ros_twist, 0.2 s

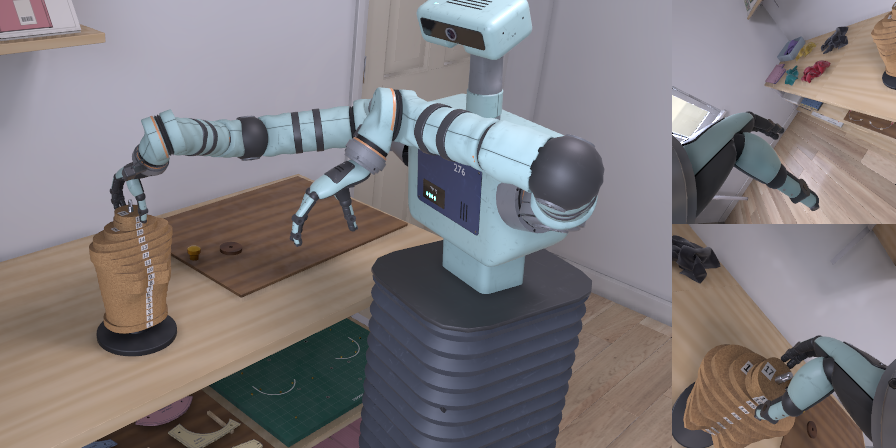R 602 -315 1037, -1 -1 -100, 30 -95 1, 65, tips 13 1 105, 18 78 105, 4 78 105. L 431 119 1155, 0 0 -100, -100 0 0, 81, tips 13 10 103, 18 -89 104, 3 -90 105. Base. Camera 984 1028 1668, -48 -77 -42, -86 51 6

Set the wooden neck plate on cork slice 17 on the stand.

right_twist: {linear: {x: -0.001, y: 0.002, z: 0.130}, angular: {x: 0.02, y: -0.03, z: 0.00}}
right_gripper: {position: 0.065}
right_thumb: {thumb_x: 0.000, thumb_y: 0.000, thumb_z: 0.000}
right_index: {index_x: 0.000, index_y: 0.000, index_z: 0.000}
right_middle: {middle_x: 0.000, middle_y: 0.000, middle_z: 0.000}
left_twist: {linear: {x: 0.000, y: 0.000, z: 0.000}, angular: {x: 0.00, y: 0.00, z: 0.00}}
left_gripper: {position: 0.081}
left_thumb: {thumb_x: 0.000, thumb_y: 0.000, thumb_z: 0.000}
left_index: {index_x: 0.000, index_y: 0.000, index_z: 0.000}
left_middle: {middle_x: 0.000, middle_y: 0.000, middle_z: 0.000}
cmd_vel: {linear: {x: 0.000, y: 0.000}, angular: {z: 0.00}}
